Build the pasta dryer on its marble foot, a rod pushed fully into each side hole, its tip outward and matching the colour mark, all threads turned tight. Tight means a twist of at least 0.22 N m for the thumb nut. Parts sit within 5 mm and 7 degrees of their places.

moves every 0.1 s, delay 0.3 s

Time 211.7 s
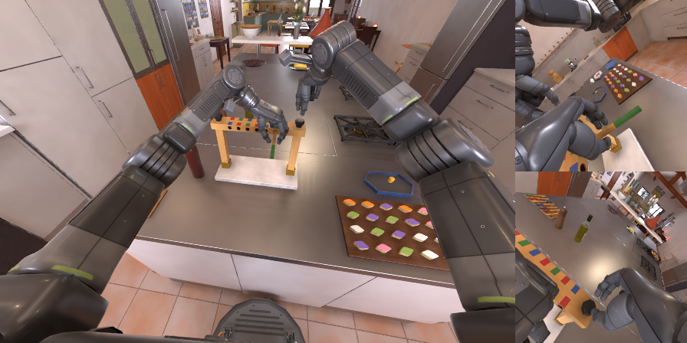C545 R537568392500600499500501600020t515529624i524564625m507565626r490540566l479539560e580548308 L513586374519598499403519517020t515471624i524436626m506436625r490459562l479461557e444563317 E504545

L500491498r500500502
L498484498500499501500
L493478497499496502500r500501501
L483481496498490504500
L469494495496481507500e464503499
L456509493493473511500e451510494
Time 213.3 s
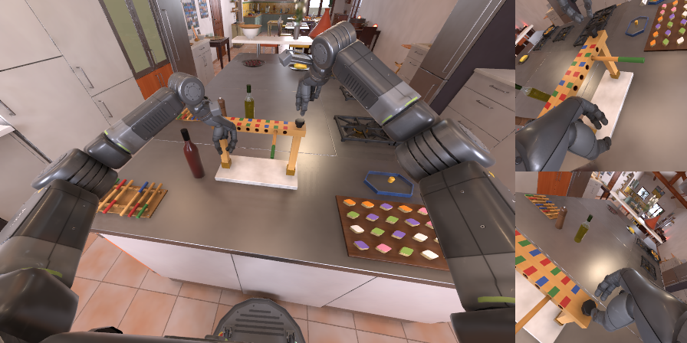C545 R537568392500600499500501600020t515529624i524564625m507565626r490540566l479539560e580548308 L468594368490597478434477428020t515471624i524436626m506436625r490460566l478461559e406565307 E504545

L444521493498464512500
L444522492503465511500
L444521490510466510500
L444520489514465510500
L444520489516465509500
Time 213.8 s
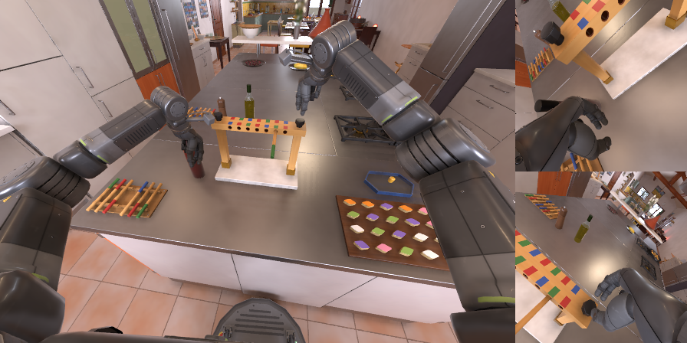C545 R537567392500600499500501600020t515529624i524564625m507565626r490540566l479539560e580548308 L439605364489591460496459409020t515471624i524436626m506436625r490460566l478461559e395565300 E504545

L445521490516466509500
L445522490516466509500e482504476
L446521490516465509500
L446521490516465509500
L446521490515465509500
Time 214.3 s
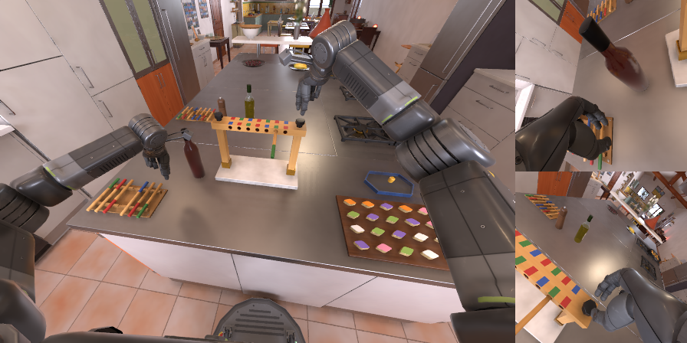C545 R537567392500600500500500600020t515529624i524564625m507565626r490540566l479539560e580548308 L410617360494597476555483418020t515471624i524436626m506436625r490460566l478461559e382569286 E504545

L448520491515467509500
L455517492513471508500
L468513493510479506500
L482507495506487504500
L493502497
